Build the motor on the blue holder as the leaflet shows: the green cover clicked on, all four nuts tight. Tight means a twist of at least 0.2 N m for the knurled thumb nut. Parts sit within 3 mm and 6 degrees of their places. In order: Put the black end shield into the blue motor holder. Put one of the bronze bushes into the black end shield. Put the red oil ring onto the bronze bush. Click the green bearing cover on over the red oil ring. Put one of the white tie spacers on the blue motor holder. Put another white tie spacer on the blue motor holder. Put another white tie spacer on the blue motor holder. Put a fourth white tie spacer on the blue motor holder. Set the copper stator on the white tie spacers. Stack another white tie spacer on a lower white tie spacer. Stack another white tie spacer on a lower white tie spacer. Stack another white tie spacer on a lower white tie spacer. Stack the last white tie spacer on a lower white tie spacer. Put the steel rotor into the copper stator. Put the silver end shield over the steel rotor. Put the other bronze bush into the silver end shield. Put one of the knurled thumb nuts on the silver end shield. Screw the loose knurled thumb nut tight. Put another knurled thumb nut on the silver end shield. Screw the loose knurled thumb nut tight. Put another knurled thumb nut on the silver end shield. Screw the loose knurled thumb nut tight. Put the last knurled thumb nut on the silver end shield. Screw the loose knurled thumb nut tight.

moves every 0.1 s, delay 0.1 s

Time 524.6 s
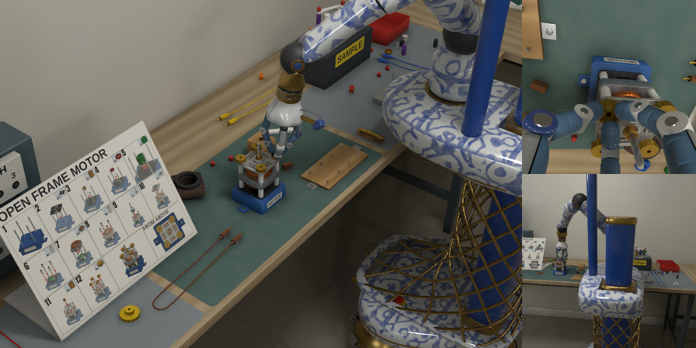C538 R510775628484599498406485471012t500485646i513508647m491507645e588668637

R500505500491559498500m491499504e506511483
R500505500491558498500i500499499e506512483
R501505500491558498500t500501500m489499504e506513483
R501504499490559498500m488499505e506513484
R501502499490558498500m487499505e506512485
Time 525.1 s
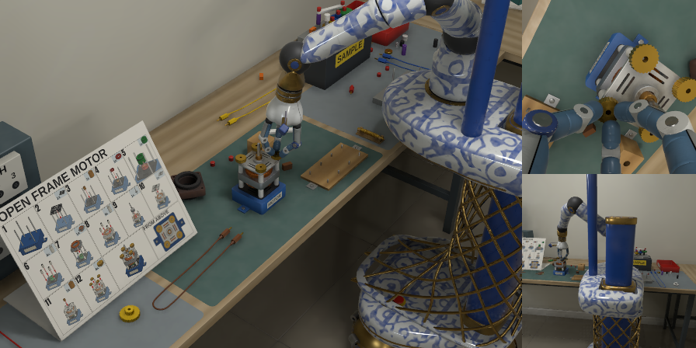C538 R510774629485599498432491572011t500485647i512507646m492507645e592674629

R500499499491554498500m486499505
R501499498495534499500m486500505
R501500499498513500500m487500504
Rm500501500
Rm507501497
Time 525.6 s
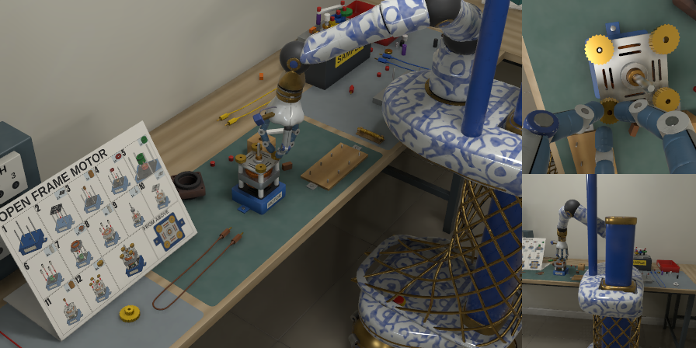C538 R510774628485599498477498597018t500486647i512507646m478506650e594677625

R500499500501496500500m509501497
R500497500504476501500
R499494500507455501500
R500496501508445501500e496488514
R500498501508444502500e495490513
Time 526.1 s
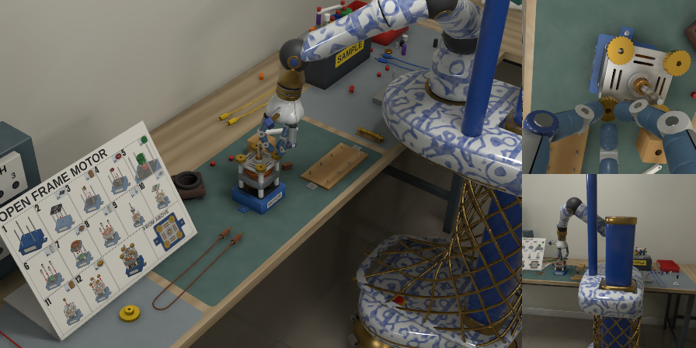C538 R510773629485599498428490569013t500486647i512507646m487508647e592673630

R500499500509443502500
R500500500509443502500
R500500501509443501500
R500499501509444501500e493492515
R500499500509443501500
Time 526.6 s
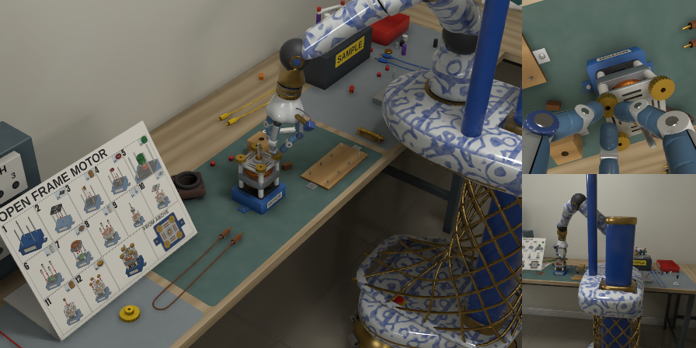C538 R510772629484599498407485467013t500486647i512507646m487507647e589667638

R500500500509443501500
R500500501508444502500e493494514
R500500501509444501500
R500499500509443501500
R500499501509442501500
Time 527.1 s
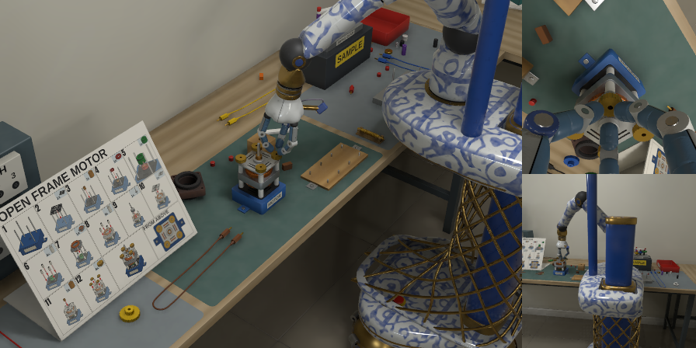C538 R510772628485599498488496401013t500486647i512507646m487507647e585664647

R500500501509444501500
R500500500509444502500e494498513
R500503500508443501500
R500506501507451501500
R500507501501491500500e497502498
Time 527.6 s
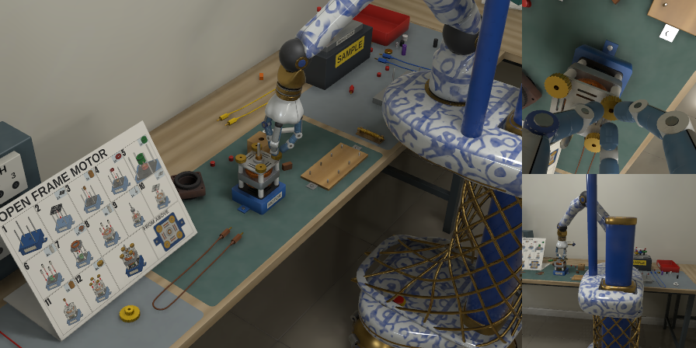C538 R510774629485599498579511440013t500486647i512507646m487507647e580663655

R501507500495535499500
R500506499492554499500i501500501
R499505500491559499500
R499504500491559499500i499501501m497500502e507506482
R499504500491558498500m496500502e508507481
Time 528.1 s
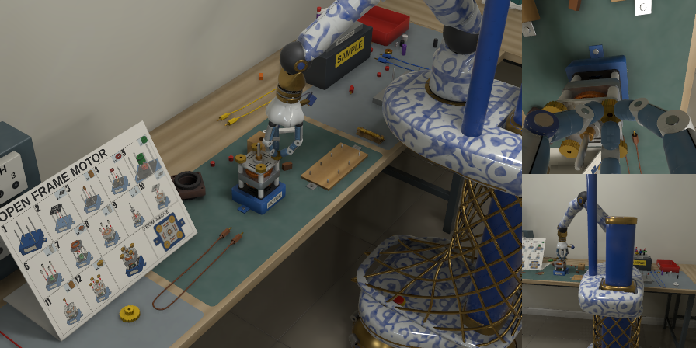C538 R510775628484599498505498400011t500486647i514506646m491507645e584664648

R499503500491559498500m495500502
R499503500491559498500i499502500
R499503500491559498500m494500503
R499503500491559498500i498503500m494501503e507510481
R499503500492559498500m493501503
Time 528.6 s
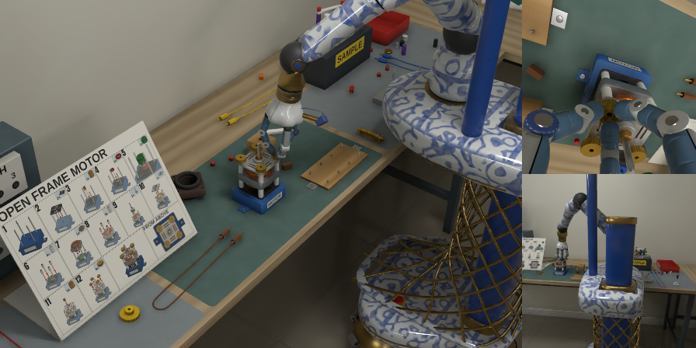C538 R510775628485599497420486442011t500486647i513507647m490507645e587667641

R499504500492559498500m492501504
R499504500491559499500i500499500m491501504e507512482
R500504500491558499500e507513482
R500504500491559498500m489501505e506513483
R500504499490558498500m488501505e505514484
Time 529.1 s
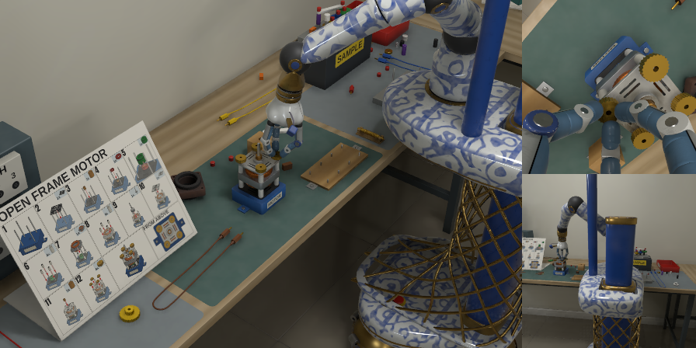C538 R510775629485599499417488555011t500485647i512508647m491507645e591673630

R500501499490559499500
R500498499492550499500m487501506
R500496499498511500500m486501505
R501495499505467501500m488500504
R500495500508447501500m503500498e496488512
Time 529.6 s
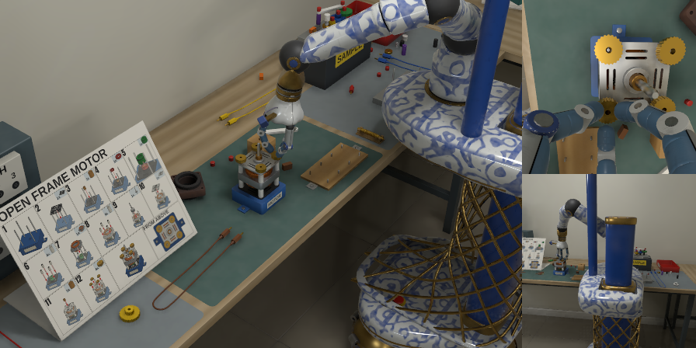C538 R510773629484599498453494588018t500485647i512508647m479508650e594676627

R500498501509443502500m508500497e495490512
R500500500509443502500m509500497
R500499500509443502500
R500499501509444501500
R500499501509443501500e493492515
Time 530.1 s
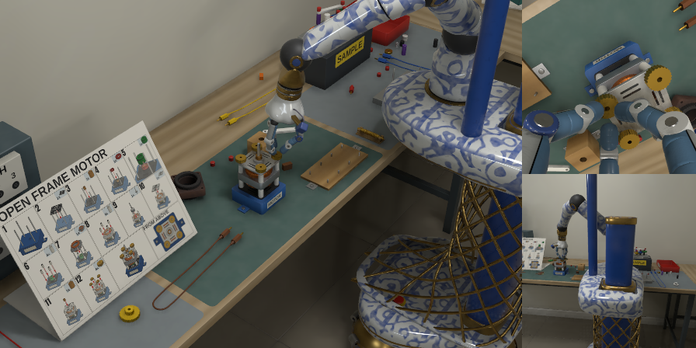C538 R510773628484599498401484499013t500486647i512508647m487508647e591669634

R499499500508443501500
R500500500509443501500
R500500501509443502500e493494514
R500500501509444501500
R500499500509443501500
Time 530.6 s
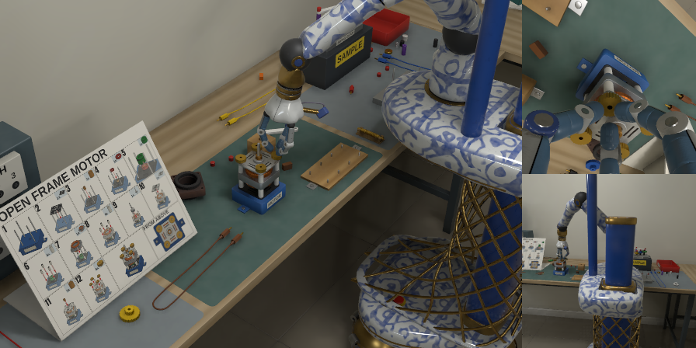C538 R510773629485599498466493406013t500486647i512508647m487508647e586665644

R500499500509443501500
R501500501509443501500e494496513
R500500501509443501500
R500503500508444501500
R500506500507452501500
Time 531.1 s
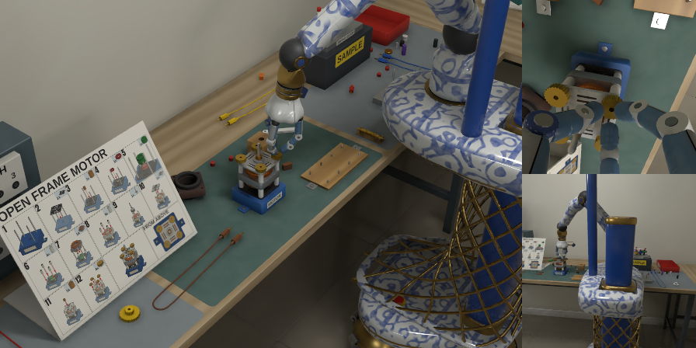C538 R510773628485599498559508420013t500486647i512508647m487508647e583663651

R500507501501491501500
R500507500495534500500e503504487
R500505500492554499500e506506481
R500504499491558498500m500499500e507506482
R499503500490559498500i499501500e507506483
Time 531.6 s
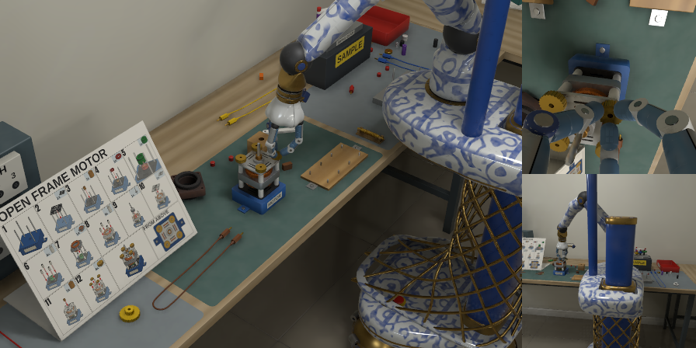C538 R510775629485599498536504407013t500486647i513506646m487508647e582664650

R499503500491559499500m500499500
R499503500492558499500i498502500
R499503500491558498500
R499502500491558498500m500499500e507509482
R499502500491558499500
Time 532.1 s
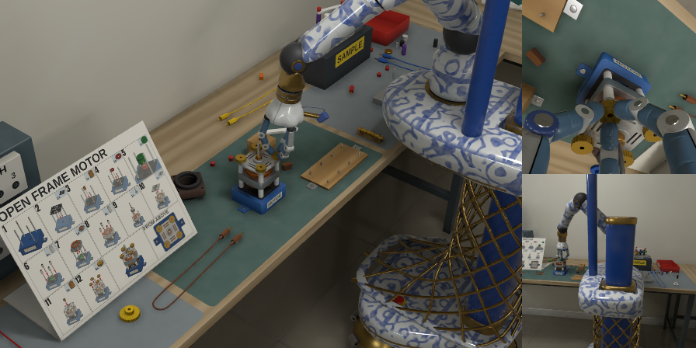C538 R510775629485599498427488433013t500486646i514506647m488508646e587667640

R498503499491559499500i497503500
R499503500491559498500m499499500e506512482
R499503500491558498500
R499503500491559499500i497502500
R499503500491559499500e507513483
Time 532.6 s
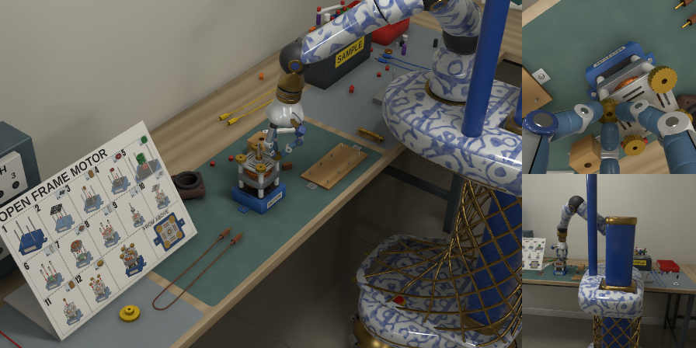C538 R510775629485599498408486537013t500485647i512509647m489508646e591672632

R499502499491558498500i499500500m497498501
R499499499491559498500i501499500
R499496499491554499500i501498500m497498502e507512486
R500497499494534500500m497498502
R500498499498513500500i501499500m499500501
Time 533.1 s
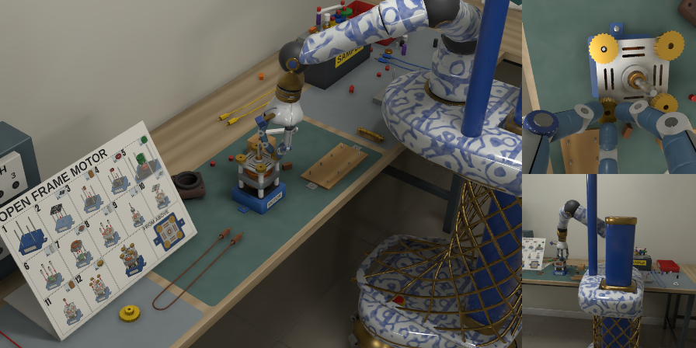C538 R510774629484599498475498597013t500485647i512508647m486506647e594678625

Rm501501500
Rm502501499
R500499500501496500500
R500497500504476501500
R500495500507454502500
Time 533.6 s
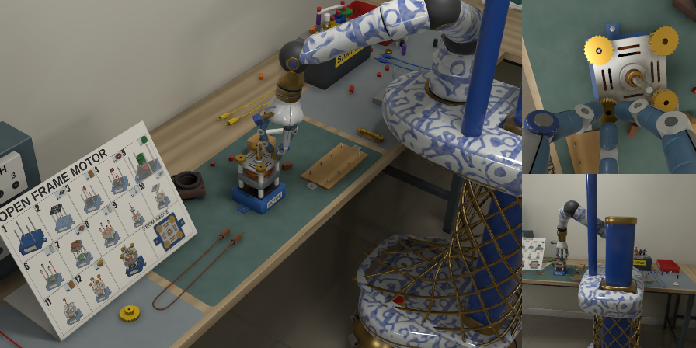C538 R510774629485599499463495593013t500486647i512507647m487507647e594677625

R501496501508444502500e496486514
R501498501509443501500
R500500500509443501500
R500500500509443502500
R500499500509443502500e494490514
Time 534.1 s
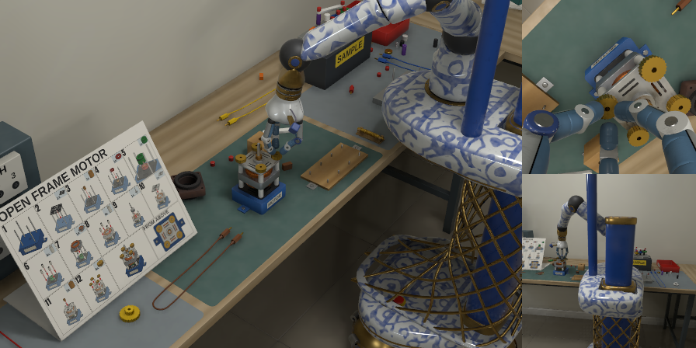C538 R510773629484599498403485520013t500486647i512507647m488507647e592671632

R500499500509443501500
R500500501509444501500
R500500501509444501500e493493515
R500499500509443501500
R500499500509443501500
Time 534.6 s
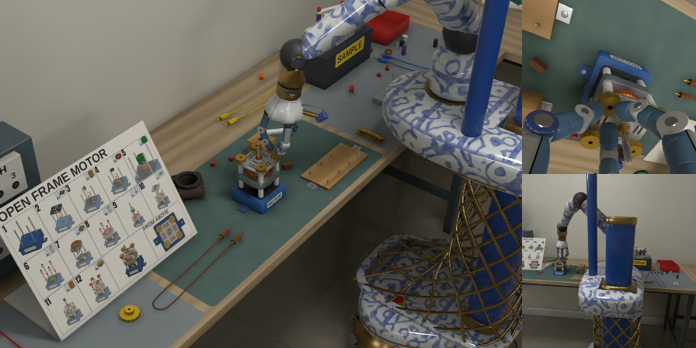C538 R510773628484599498447490416013t500486647i512507647m488507647e587665642

R500500501509443501500e494495514
R500500501509443501500
R500500500509443501500
R500500500508444501500
R500502501508444501500e493498513
